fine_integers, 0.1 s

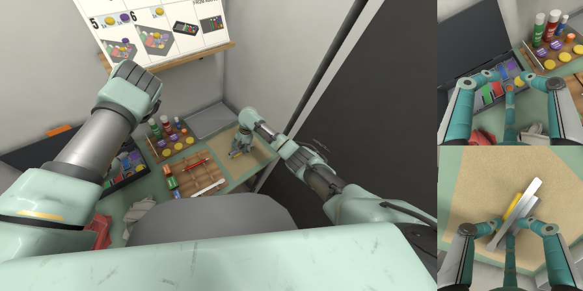R 553 -171 837, 0 1 -100, 88 48 0, 31, tips 0 -24 147, 20 11 146, -20 12 147. L 430 369 1014, 74 21 -65, 42 -89 20, 39, tips 0 28 147, 24 -14 146, -24 -14 146. Base. Head -5 55. Camera 99 -7 1532, 57 -5 -82, -9 -100 0
55328,-17121,83701,-16066,-26978,-79,3089,0,-2407,14675,1996,1143,14633,-1986,1212,14662,43049,36905,101435,-27453,-7475,-13192,3946,0,2778,14681,2384,-1373,14638,-2429,-1373,14642,0,0,0,-870,9586

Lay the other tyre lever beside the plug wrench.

55258,-17112,84125,-16065,-26977,-79,3154,0,-2360,14693,2053,1158,14648,-2052,1215,14691,43051,36892,101441,-27457,-7486,-13205,3947,0,2773,14684,2417,-1383,14648,-2378,-1403,14649,-9,11,2,-878,9584
